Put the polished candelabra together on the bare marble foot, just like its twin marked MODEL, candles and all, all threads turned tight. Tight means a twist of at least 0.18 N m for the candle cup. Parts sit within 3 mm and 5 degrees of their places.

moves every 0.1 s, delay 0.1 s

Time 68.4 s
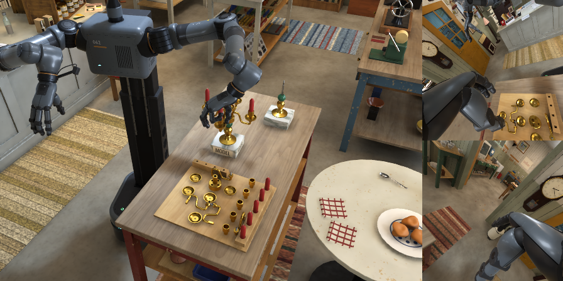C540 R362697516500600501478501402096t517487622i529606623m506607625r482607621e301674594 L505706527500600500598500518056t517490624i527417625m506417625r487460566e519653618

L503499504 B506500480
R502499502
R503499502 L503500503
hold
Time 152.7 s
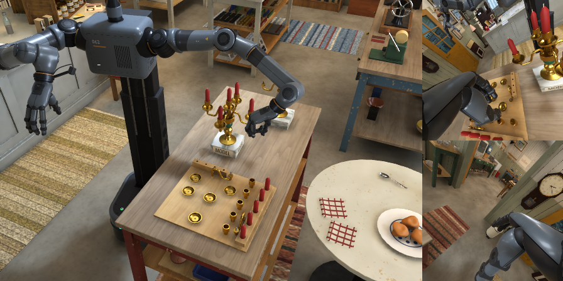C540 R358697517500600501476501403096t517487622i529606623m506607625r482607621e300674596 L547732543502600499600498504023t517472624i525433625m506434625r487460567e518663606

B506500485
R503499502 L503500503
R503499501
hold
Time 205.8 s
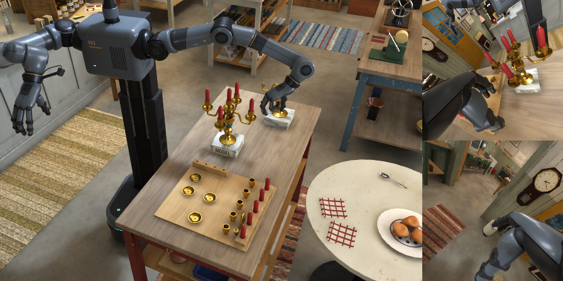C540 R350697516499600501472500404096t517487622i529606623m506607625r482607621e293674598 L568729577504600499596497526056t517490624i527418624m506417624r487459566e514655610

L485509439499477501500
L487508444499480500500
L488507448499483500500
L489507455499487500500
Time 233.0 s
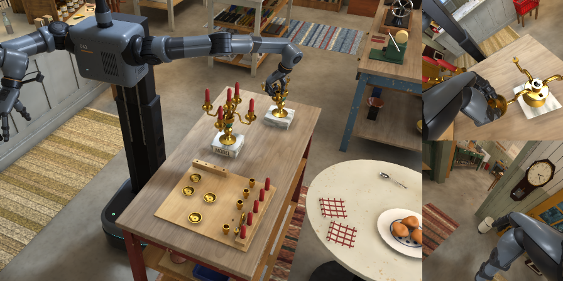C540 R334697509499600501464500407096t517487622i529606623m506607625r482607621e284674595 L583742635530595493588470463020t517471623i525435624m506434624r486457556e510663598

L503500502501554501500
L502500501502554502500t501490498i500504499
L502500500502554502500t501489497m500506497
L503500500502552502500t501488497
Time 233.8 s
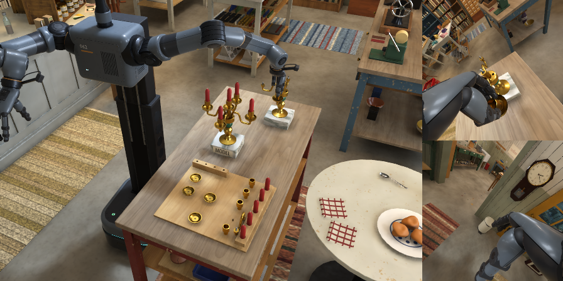C540 R334697509499600501464500407096t517487622i529606623m506607625r482607621e285674595 L584742635494597477463477410021t517472623i525435624m506434624r486457556e503648590

L500500500501517501500
hold
hold
hold
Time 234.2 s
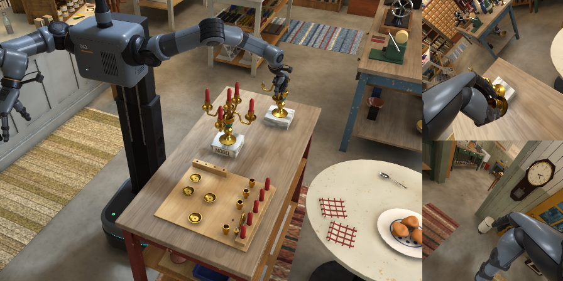C540 R334697509499600501464500407096t517487622i529606623m506607625r482607621e285674595 L584741635488598482439479424020t517472623i525435624m506434624r486457556e502647590

Lt501492498i500503499m500505498
L500501501499498500500t500497500i500501500m500502500
L500501501499488499500t500501500i500499500m500499500
L499500501499476499500t500501500m500498500
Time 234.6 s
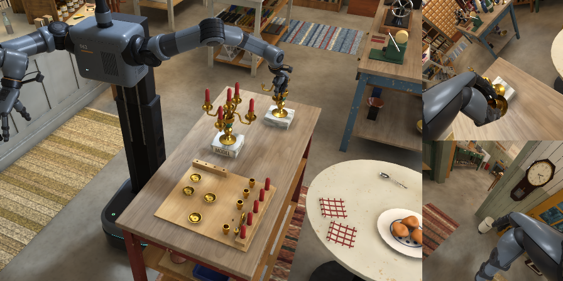C540 R334697509499600501464500407096t517487622i529606623m506607625r482607621e285674595 L584742635489598481442478421022t516473624i525435624m506434624r486457556e502647590

L499500501499466499500t500501500i500497500m500497500
L499500501499458499500t500501500i500497500m500497500
L498500502499452498500t501505500i500495500m500495500r500501502
L497500501498448498500i500495500r500501505
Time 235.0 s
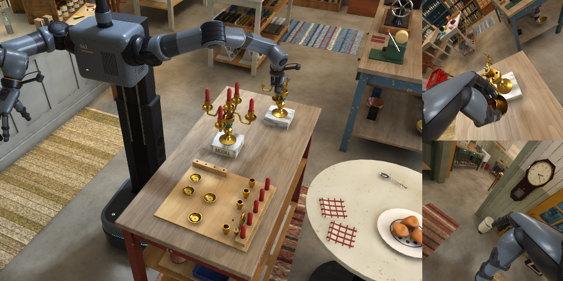C540 R334697509499600501464500407096t517487622i529606623m506607625r482607621e285674595 L584742635503597476491476403027t516475624i525432624m506431624r486457556e504650590

L497500500498446498500m500497501r500503506
L498500500498446498500r500502506
L498500499498446498500r500501505
L498500498498446499500r500500504
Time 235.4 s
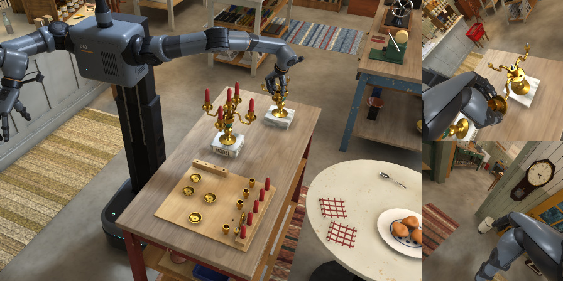C540 R334697509499600501464500407096t517487622i529606623m506607625r482607621e285674595 L583742635524596483563471428035t517479624i526428624m506427625r487460563e507657593

L498500498498446499500
L499501498498446498500
L500501498498446497500
L500500497497446497500
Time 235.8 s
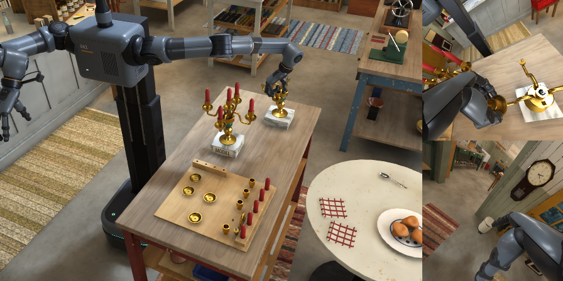C540 R334697509499600501464500407096t517487622i529606623m506607625r482607621e284674595 L583742635532595504595468497035t517479624i526427624m506427625r487460566e511665599

L500500497497445497500
L501500497498445497500
L502500498498446497500
L502500498498446497500
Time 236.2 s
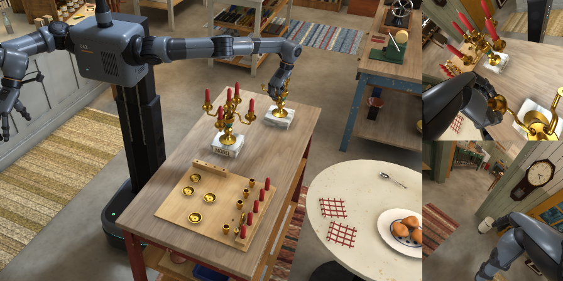C540 R334697509499600501464500407096t517487622i529606623m506607625r482607621e285674595 L582742635523594525564466569035t517479624i526427624m506427625r487460566e513668603

L502500498498446497500
L502500499498446497500
L502500500498445497500
L503499500498446497500
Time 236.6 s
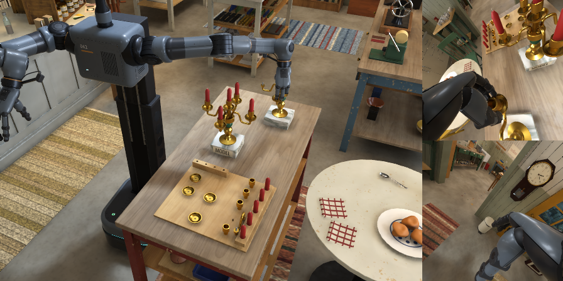C540 R334697509499600501464500407096t517487622i529606623m506607625r482607621e285674595 L583742635502595532491468594035t517479624i526427624m506427625r487460566e512665600

L503499500498446498500
L502500501498446498500
L502500501499446498500
L501499502499447498500
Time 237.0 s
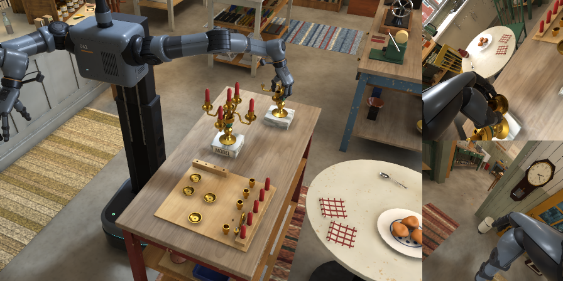C540 R334697509499600501464500407096t517487622i529606623m506607625r482607621e285674595 L583742635481596520423473557035t517479624i526427624m506427625r487460566e509659595

L501499502499447497500
L501500502499449498500
L500499502499456498500
L500499502500466498500
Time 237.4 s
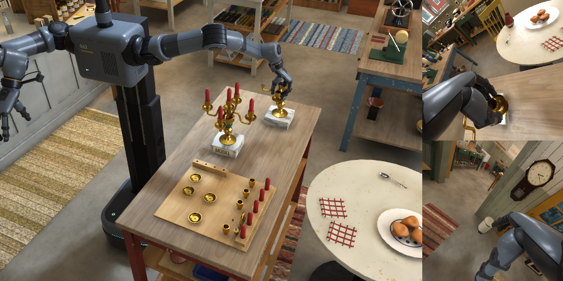C540 R334697509499600501464500407096t517487622i529606623m506607625r482607621e285674595 L583742635476597499404476487035t517479624i526427624m506427625r487460566e505652590

L501500501500480499500
L501500500
hold
hold
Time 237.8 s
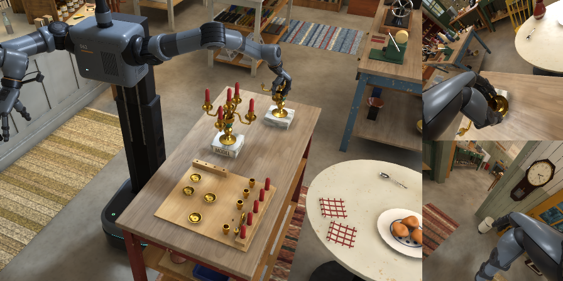C540 R334697509499600501464500407096t517487622i529606623m506607625r482607621e285674595 L584742635479597493410478463035t517479624i526427624m506427625r487460566e503650588

Lt500495500i500504500m500505500
hold
Lt500495500m500505500
L500500499500503500500t500499500i500504500m500505500
L500500499501515501500t500501500i500504500
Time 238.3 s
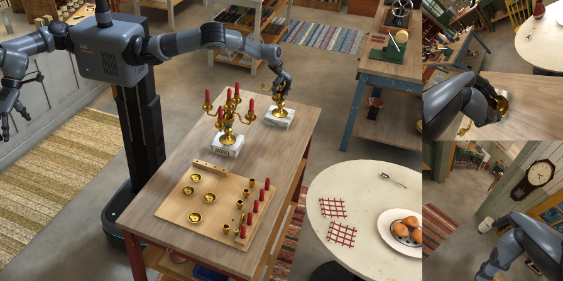C540 R334697509499600501464500407096t517487622i529606623m506607625r482607621e285674595 L583742635479597493410478464027t517475624i526431624m506432625r487460566e503650588

L500500499501528502500i500504500
L500501498501540502500t500492498i500502499m500504498
L499501498501548502500t501482496i500505499m500507497r500500497
L498500498501553502500t502478494i500507498m500509496
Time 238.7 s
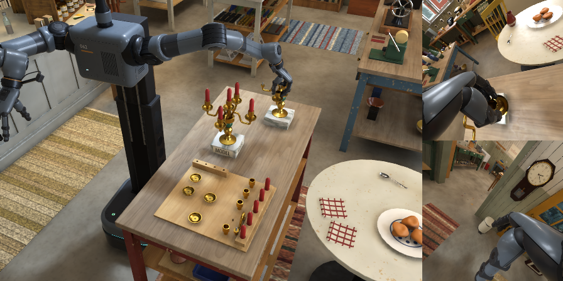C540 R334697509499600501464500407096t517487622i529606623m506607625r482607621e285674595 L583742635476597504403476500024t517475624i525435624m506435625r487460566e505652590

L498500499501555502500t501482495r500500497
L498500499501554502500i499509497m500511496r500500497
L497500499501554502500t500486496i499508498m500510496r500500497
L497500500502554502500t500487496i499507498
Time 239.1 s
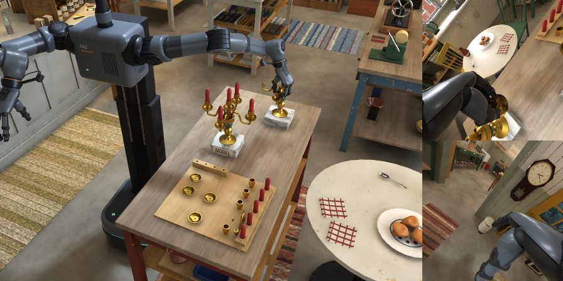C540 R334697509499600501464500407096t517487622i529606623m506607625r482607621e284674595 L583742634485596524434472570020t518471623i525435624m506435625r487460563e509659595

L497500500502554502500t500488497i500506499m500508497r500500497e507518513
L497500501502554502500t500489497
L497501501502554503500i500505499r500499497
L498499502502554503500t500490497m500507497
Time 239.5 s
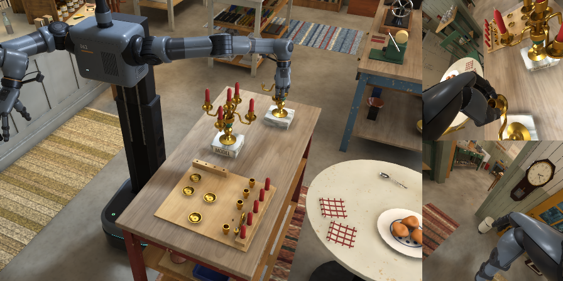C540 R334697509499600501464500407096t517487622i529606623m506607625r482607621e285674595 L582742634507595531507468594020t517472623i525435624m506435625r487460559e512666600

L499500502501554502500t500491498i500504499
L499499503501554502500r500499499
L499500503502554502500t500491498m500506498r500498499
L500500503503554502500
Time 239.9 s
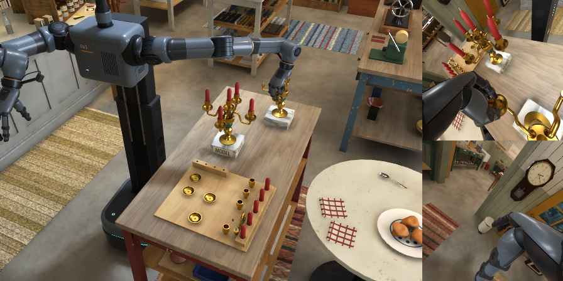C540 R334697509499600501464500407096t517487622i529606623m506607625r482607621e284674595 L582742635526594520575467557021t517472623i525435624m506435625r487459557e513669603

L500500503502554502500
L501500503502555502500t500491498
L502500503502555502500
L502500502502554502500
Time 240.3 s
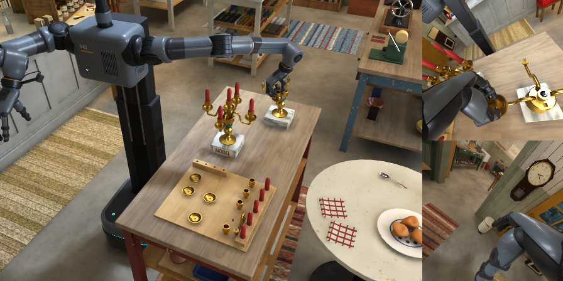C540 R334697509499600501464500407096t517487622i529606623m506607625r482607621e284674595 L583742635532595498593469482021t517473623i525435624m506435625r486457556e511665599

L502500502502554502500i500503499
L503500502502555502500
L503500501501554502500
L503500500501553502500
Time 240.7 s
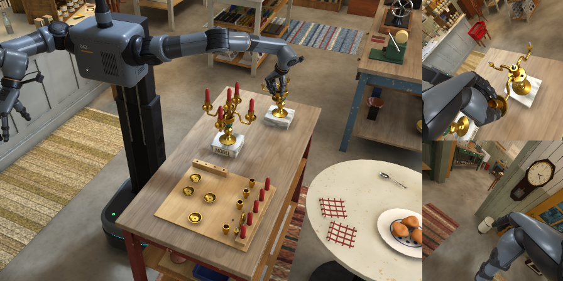C540 R334697509499600501464500407096t517487622i529606623m506607625r482607621e285674595 L583742635519596480549473417021t517473623i525436624m506436625r486457556e507656593

L503500500502552502500
L502500500502549501500
L502500499501545501500e494487500
L501500499501538501500
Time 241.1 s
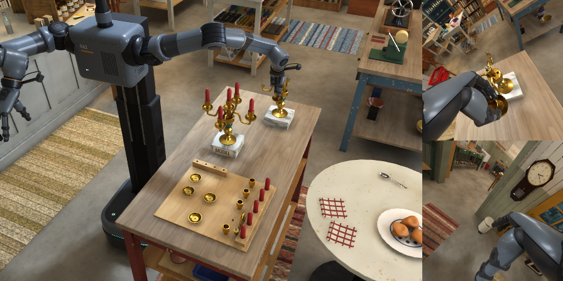C540 R334697509499600501464500407096t517487622i529606623m506607625r482607621e285674595 L584742635499597477477477405021t517473623i525436624m506436625r486457556e504650589

L501501499501529501500
L501500500501517501500
L500500500
hold
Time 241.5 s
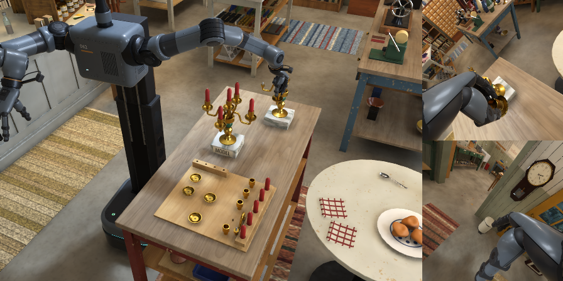C540 R334697509499600501464500407096t517487622i529606623m506607625r482607621e285674595 L584742635488598482440479423021t517473623i525435624m506436625r486457556e503647590

hold
Lt500493498m500504498
L500500500499498500500t500498500i500501500m500501500
L500500501499488499500t500501500i500499500m500499500
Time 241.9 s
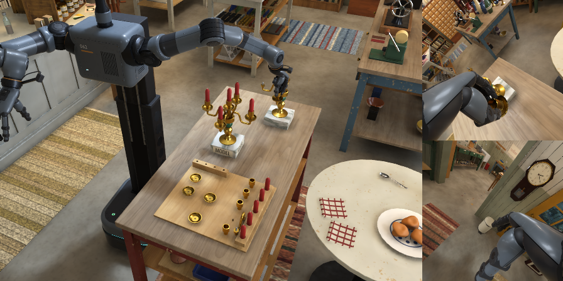C540 R334697509499600501464500407096t517487622i529606623m506607625r482607621e285674595 L584742635488598482440478423021t517473623i525435624m506436625r486457556e502647590

L499500501499476499500t500501500i500498500m500499500
L499500501499465499500t500501500i500498500m500498500
L499500501499457499500t500502500i500497500m500497500
L498500501498452498500t500505500i500495500m500493500r500501502
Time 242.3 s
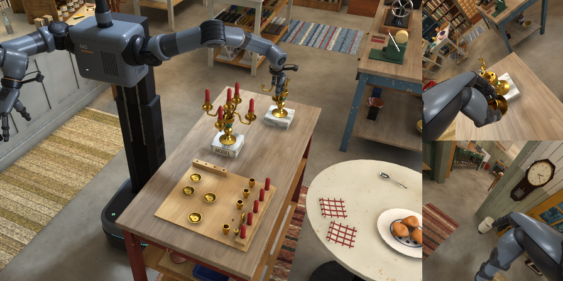C540 R334697509499600501464500407096t517487622i529606623m506607625r482607621e284674595 L584742635498597477474477406025t517475624i525433624m506433625r486457556e503649590

L497500501498448498500t500504500r500501505
L497500501499446498500i500496501m500496500r500503506
L498500500499445498500r500502506
L498500499498445498500r500501505
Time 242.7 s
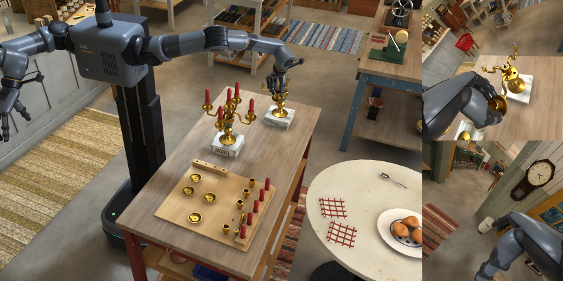C540 R334697509499600501464500407096t517487622i529606623m506607625r482607621e284674595 L583742635520596480547473416035t517479624i526428625m506427625r487459562e506655592

L498500498497445498500r500500504
L498500498497445498500
L499501498498445498500
L499501498498445498500
